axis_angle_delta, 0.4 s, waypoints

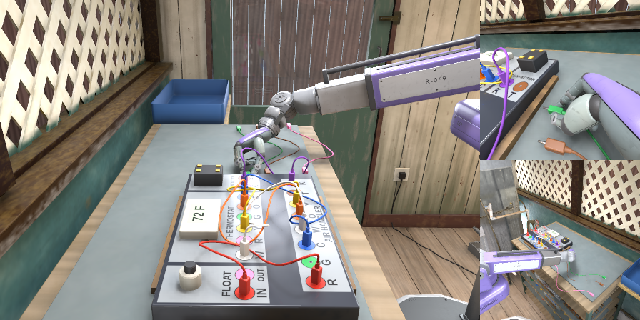R 692 -20 25, -4 68 -73, 100 5 0, 0, tips 16 41 122, 15 65 123, 6 36 85, -8 31 75, -18 32 67. Base. Camera 738 908 467, -2 -92 -40, -100 2 0

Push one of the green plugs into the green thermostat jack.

position: 0.0 0.1 1.1; rotation: -0.99 -0.16 0.00 2.5; gripper: 0.0; thumb: 0.0 0.6 -0.3; index: 0.0 -0.5 -0.1; middle: 0.1 -0.3 -0.6; ring: 0.0 -0.1 -0.6; little: 0.1 -0.1 -0.5
base: -0.1 0.0 0.0
